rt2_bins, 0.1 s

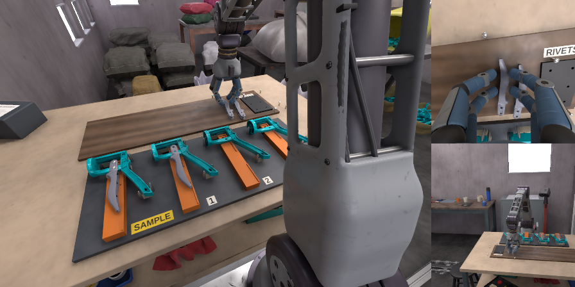R 873 -96 39, 0 0 -100, -9 -100 0, 20, tips 18 -18 147, 18 18 147, -18 18 146, -18 -18 147. Base. Head -22 42. Camera 327 159 359, 69 -27 -68, -37 -93 0

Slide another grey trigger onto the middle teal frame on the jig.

0 128 128 126 128 128 128 214 128 128 128 128 128 128 128 128 128 128 128 128 128 128 128 128 128
